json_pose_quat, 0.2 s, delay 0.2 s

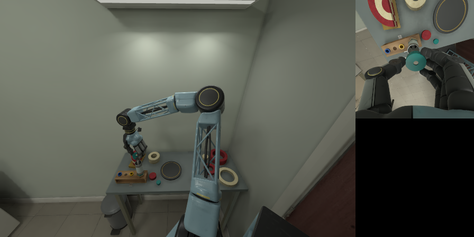R 620 -81 1130, -3 -1 -100, -89 -45 3, 49, tips 0 -34 176, 30 23 176, 0 38 178, -30 25 177. Camera 4 139 1722, 62 -62 -48, -71 -71 0
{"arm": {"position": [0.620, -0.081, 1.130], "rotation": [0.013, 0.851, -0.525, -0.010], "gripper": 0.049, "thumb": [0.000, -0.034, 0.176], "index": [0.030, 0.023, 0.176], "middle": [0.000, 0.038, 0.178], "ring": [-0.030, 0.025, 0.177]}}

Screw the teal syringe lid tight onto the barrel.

{"arm": {"position": [0.621, -0.082, 1.126], "rotation": [0.013, 0.853, -0.522, -0.009], "gripper": 0.034, "thumb": [0.000, -0.017, 0.171], "index": [0.030, 0.022, 0.175], "middle": [0.000, 0.016, 0.173], "ring": [-0.030, 0.019, 0.175]}}
